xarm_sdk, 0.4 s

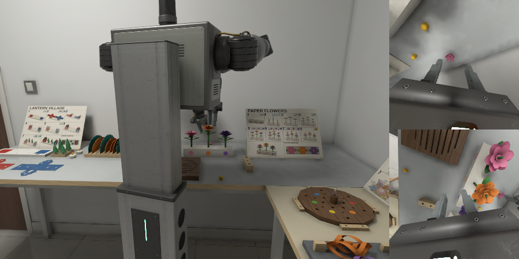R 413 -71 213, -4 4 -100, 67 74 0, 35. L 642 35 97, 29 -17 -94, 50 87 0, 55. Base. Camera -741 -369 474, 92 32 -24, 32 -95 -1
right.set_servo_cartesian([412.7, -71.0, 212.8, -179.9, -3.4, 137.6])
right.set_gripper_position(268)
left.set_servo_cartesian([642.5, 35.0, 96.7, -179.9, 19.7, 150.1])
left.set_gripper_position(425)
base.move(0.0, 0.0, 0.0)

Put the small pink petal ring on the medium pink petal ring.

right.set_servo_cartesian([318.6, -98.7, 173.2, -179.9, -6.9, 152.8])
right.set_gripper_position(221)
left.set_servo_cartesian([659.6, 10.9, 68.7, -179.8, 20.1, 150.1])
left.set_gripper_position(379)
